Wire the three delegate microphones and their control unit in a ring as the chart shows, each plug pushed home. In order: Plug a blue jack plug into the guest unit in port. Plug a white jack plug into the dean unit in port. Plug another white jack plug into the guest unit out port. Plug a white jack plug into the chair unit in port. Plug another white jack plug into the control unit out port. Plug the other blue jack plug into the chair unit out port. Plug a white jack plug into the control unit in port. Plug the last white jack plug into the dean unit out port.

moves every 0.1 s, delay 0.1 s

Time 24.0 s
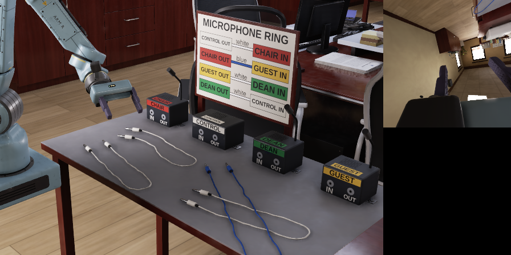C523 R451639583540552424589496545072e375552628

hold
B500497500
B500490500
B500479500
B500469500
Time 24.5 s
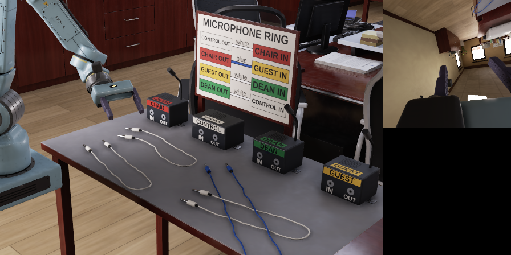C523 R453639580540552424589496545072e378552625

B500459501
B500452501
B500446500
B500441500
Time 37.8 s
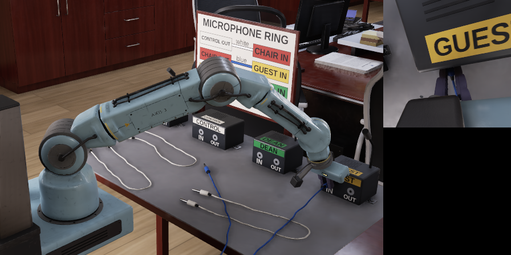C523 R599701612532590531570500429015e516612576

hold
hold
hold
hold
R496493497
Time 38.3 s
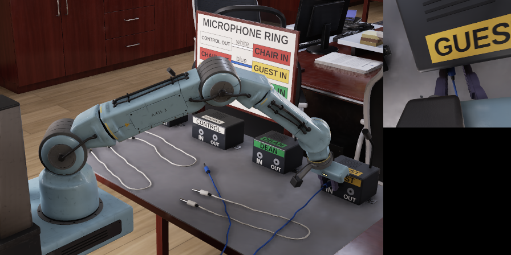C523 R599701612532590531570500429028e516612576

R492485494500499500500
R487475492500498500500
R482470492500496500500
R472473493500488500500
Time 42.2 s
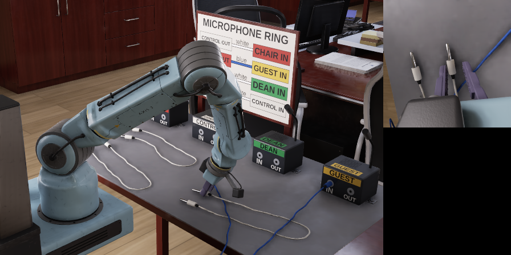C523 R510708607465591523554500584028e506597551

hold
R500500500
R501500500501500500473
hold
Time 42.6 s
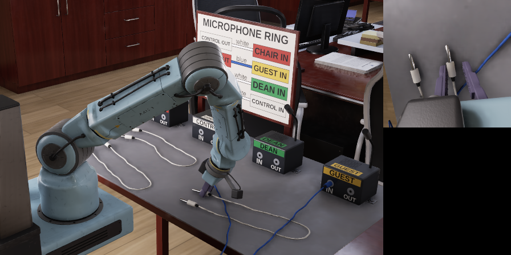C523 R510709607465591523554500584024e507597551

R500500500500500500500
hold
hold
hold
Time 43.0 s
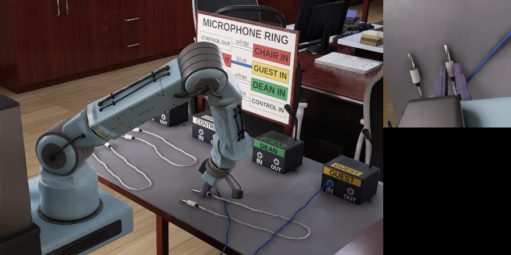C523 R510709607465591523554500584013e507597551

hold
hold
R500493500
R500484500
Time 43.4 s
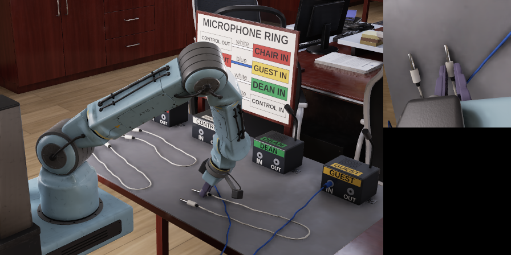C523 R510707607465591523554499584012e506596551

R501472501500501500500
R502464503500504500500
R506466510500512501500
R511474517500521501500
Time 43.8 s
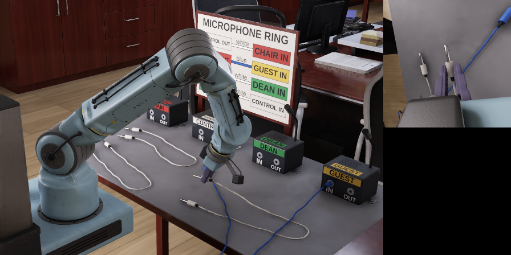C523 R512694609467591526561500579012e499587550

R515487521500525501500
R516496522500527500500
R516502522500528500500
R516502522501529500500
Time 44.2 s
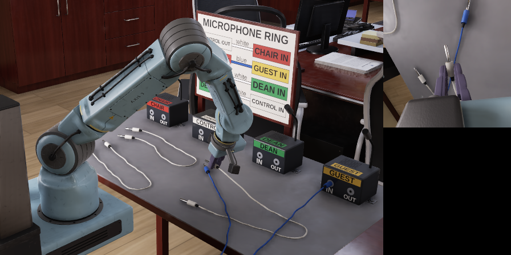C523 R518691619479591537588500548012e497585555

R516501522501529500500
R516501522500528500500
R516502521500528500500
R516502521500528500500
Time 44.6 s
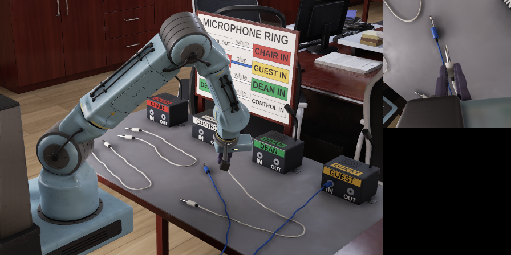C523 R526691629497590543600501507012e497583564

R516502520500528499500
R516501521500529499500
R516501520500529500500
R516502520500528500500
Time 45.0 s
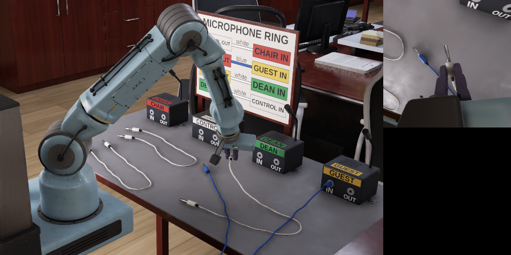C523 R533692638516590541593501463012e494580579

R517504521499527500500
R517506521499526500500
R518513521500519499500
R518520519500512499500
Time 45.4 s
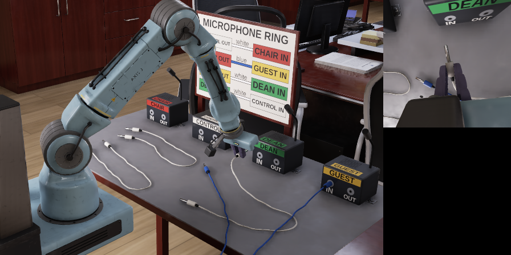C523 R540695647529590533574500433012e490582599

R515520515499506500500
R509515510
R504507504
R501503501
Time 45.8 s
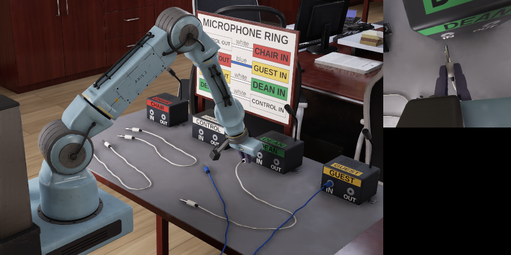C523 R545702651531590530570500429012e492589606

hold
hold
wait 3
R501499500
R503499500
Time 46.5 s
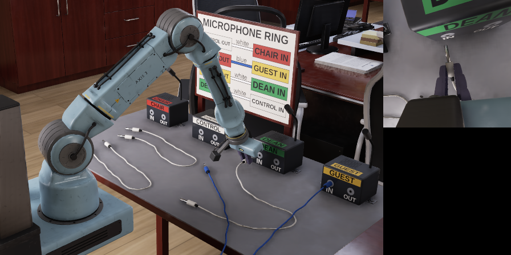C523 R545701651531590531570500429012e492589606

R505499501501500500500
R506499501501501500500
R505499501
R504500503
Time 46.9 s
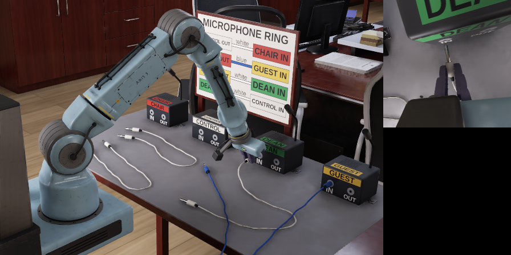C523 R547701652531590531570500428012e493589606

R504500503
R504500504
R504500504
R504500504
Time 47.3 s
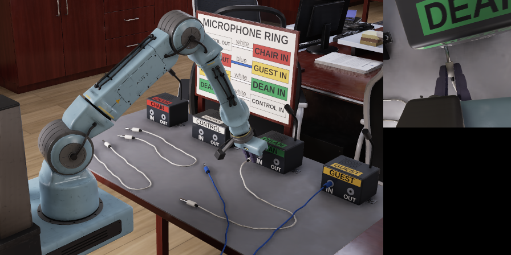C523 R549701653531590531570500428012e493590608

R504500504
R503500504
R504500504
R505500504
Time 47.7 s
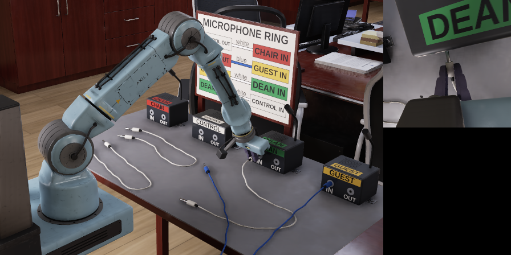C523 R550701655531590531570501428012e493591609

R505500505
R505500505
R505500505
R506500506
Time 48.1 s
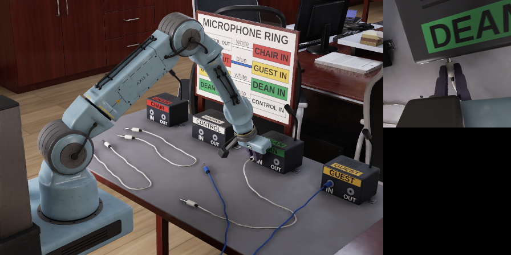C523 R551701656531590530570501428012e493592611

R507500507
R509500508
R510500510
R510500510
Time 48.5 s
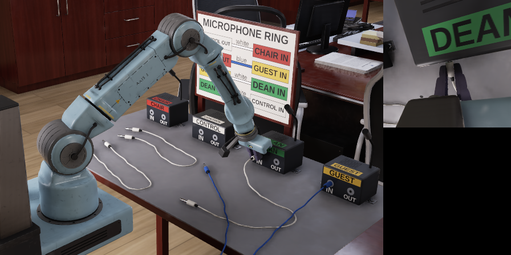C523 R553701657530590531570501428012e493593612

R507500507
hold
hold
R503500503
R502500502
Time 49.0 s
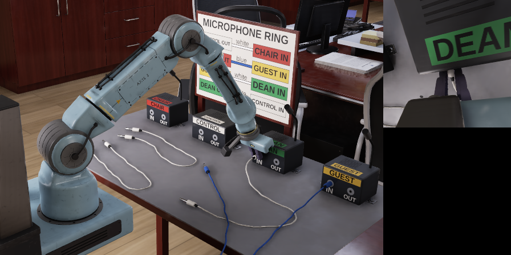C523 R553701658531590531570501428012e493594612

R500500500
R499500499
hold
hold
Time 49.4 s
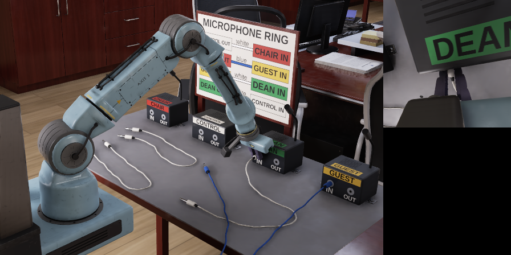C523 R553701658531590531570500428012e494593611

hold
R499499499500500500515
hold
hold
hold
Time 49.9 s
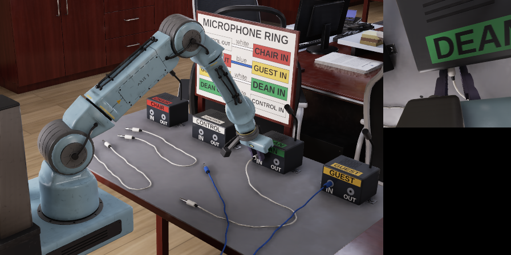C523 R553701658531590531570500428028e494593611

hold
hold
R497494497
R494485495
R489474491500499500500
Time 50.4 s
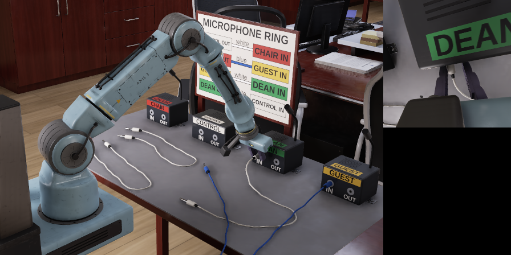C523 R552698657532590531570500428028e492590610

R484470486500496500500
R479475477500488500500e490474467
R476484470500480500500
R476493467500476500500
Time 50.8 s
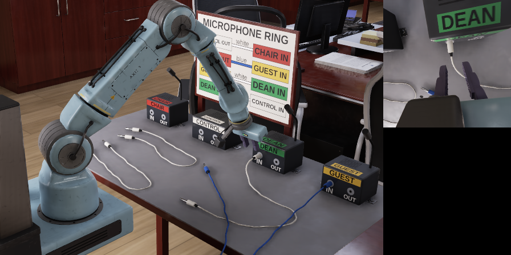C523 R543688647526590536581500441028e488580596

R476498466501474500500e509493447
R475501465501472500500e509497447
R474502463501471500500e508501447
R474502462501470500500e506503448
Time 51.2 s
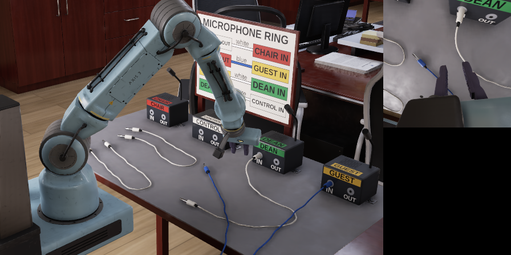C523 R532687632510589544598500478028e491578573

R474502462501470500500e503504452
R475502462500471501500e501505457
R475503462500471501500e499505462
R475503461501471501500e497504467
